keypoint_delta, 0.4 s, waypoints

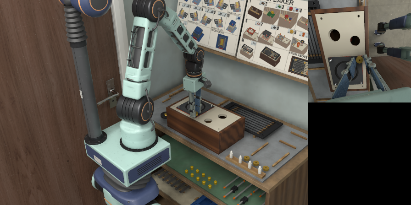R 118 939 1496, 0 100 0, -60 0 -80, 31. Base. Camera 1090, -4 51 86, 100 7 0

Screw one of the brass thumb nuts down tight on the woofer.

R500499500457500508543500492 B500500500
